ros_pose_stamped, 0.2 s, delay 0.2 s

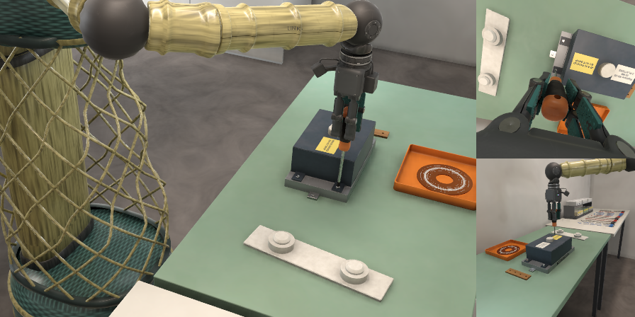R 834 -153 1009, 1 0 -100, 4 100 0, 30. Camera 1088 -1362 1701, -32 78 -54, 92 40 3
pose: {position: {x: 0.8341, y: -0.1529, z: 1.0093}, orientation: {x: 0.021, y: 1.000, z: 0.001, w: 0.004}}
gripper: {position: 0.0305}

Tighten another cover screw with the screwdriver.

pose: {position: {x: 0.8332, y: -0.1539, z: 1.0069}, orientation: {x: 0.424, y: 0.906, z: 0.002, w: 0.000}}
gripper: {position: 0.0211}
